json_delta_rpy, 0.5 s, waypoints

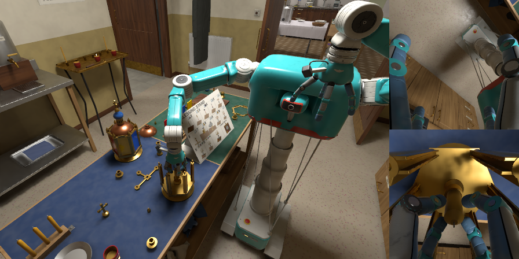R 514 -386 935, 0 -1 -100, -77 64 0, 31, tips 0 -23 123, 22 0 123, 0 22 123, -22 0 123. L 414 67 1359, 0 0 -100, 0 -100 0, 126, tips 0 73 123, 73 0 123, 0 -73 123, -73 0 123. Base. Camera 1020 6 1645, -69 -40 -60, -50 87 -1

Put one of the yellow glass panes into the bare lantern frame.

{"right": {"position": {"x": -12.1, "y": -6.4, "z": 109.6}, "rotation": {"roll": 0.0, "pitch": -0.1, "yaw": 0.0}, "grip": 0.28, "thumb": {"thumb_x": 0.0, "thumb_y": -2.0, "thumb_z": -0.1}, "index": {"index_x": 2.4, "index_y": 0.0, "index_z": 0.0}, "middle": {"middle_x": 0.0, "middle_y": 2.4, "middle_z": 0.0}, "ring": {"ring_x": -2.4, "ring_y": 0.0, "ring_z": 0.0}}, "left": {"position": {"x": 0.0, "y": 0.2, "z": 0.0}, "rotation": {"roll": 0.0, "pitch": -0.1, "yaw": 0.0}}}
